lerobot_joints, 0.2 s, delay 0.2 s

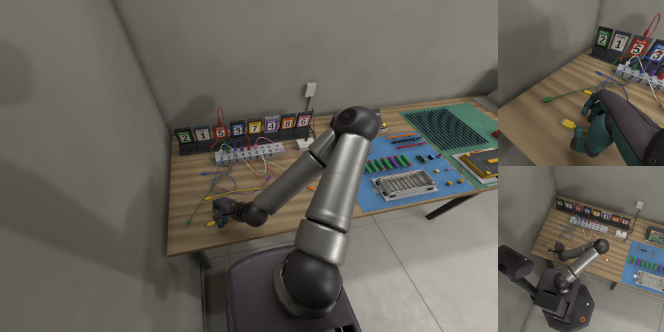R joints 35 66 52 142 12 -44 -30, 343 203 31, -10 46 -88, 98 20 -1, 13, tips 18 27 107, 17 66 108, 7 44 74, -10 40 66, -22 39 60. Torso joints 682. Base. Camera 15 138 761, 60 -12 -79, -19 -98 0
{"j1.pos": 34.6, "j2.pos": 66.1, "j3.pos": 52.5, "j4.pos": 142.3, "j5.pos": 11.5, "j6.pos": -43.6, "j7.pos": -30.5, "grip.pos": 14, "thumb_x.pos": 17.7, "thumb_y.pos": 26.7, "thumb_z.pos": 106.8, "index_x.pos": 17.3, "index_y.pos": 66.3, "index_z.pos": 107.8, "middle_x.pos": 6.6, "middle_y.pos": 43.7, "middle_z.pos": 73.7, "ring_x.pos": -10.3, "ring_y.pos": 40.5, "ring_z.pos": 66.2, "little_x.pos": -21.6, "little_y.pos": 38.9, "little_z.pos": 59.8, "t1.pos": 682.3, "forward.pos": 0.0, "left.pos": 0.0, "turn_left.pos": 0.0}

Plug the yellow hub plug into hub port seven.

{"j1.pos": 28.0, "j2.pos": 74.9, "j3.pos": 48.9, "j4.pos": 140.3, "j5.pos": 9.5, "j6.pos": -54.5, "j7.pos": -28.6, "grip.pos": 14, "thumb_x.pos": 17.7, "thumb_y.pos": 26.9, "thumb_z.pos": 106.8, "index_x.pos": 17.7, "index_y.pos": 66.4, "index_z.pos": 108.1, "middle_x.pos": 6.6, "middle_y.pos": 44.0, "middle_z.pos": 73.6, "ring_x.pos": -10.3, "ring_y.pos": 40.5, "ring_z.pos": 66.3, "little_x.pos": -21.0, "little_y.pos": 38.9, "little_z.pos": 59.1, "t1.pos": 682.3, "forward.pos": 0.1, "left.pos": 0.0, "turn_left.pos": 0.0}
